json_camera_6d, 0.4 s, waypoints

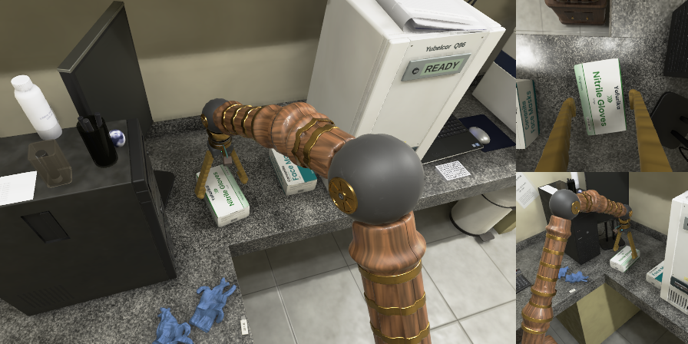R -126 48 1165, -6 64 77, -90 31 -32, 140. Camera 1870, 6 -64 -77
{"arm": {"position": [-0.126, 0.048, 1.165], "rotation": [0.441, 0.707, -0.553, -0.896, 0.306, -0.323], "gripper": 0.140}}

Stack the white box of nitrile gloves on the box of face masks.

{"arm": {"position": [-0.129, 0.084, 1.209], "rotation": [0.449, 0.704, -0.551, -0.892, 0.313, -0.327], "gripper": 0.140}}
